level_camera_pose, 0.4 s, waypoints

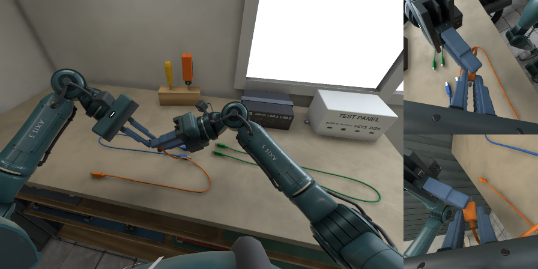R -111 339 335, -92 39 -6, 34 86 38, 20. L -138 333 348, 72 68 -12, -58 50 -65, 10. Base. Head 13 42. Camera 486, 0 67 74, 100 0 0
R472585334408539494534586538020 L466583337572568488442550435010 B500500500 E500500

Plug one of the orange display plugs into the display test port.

R472585334408539493534587537001 L465583337572568488442549435025
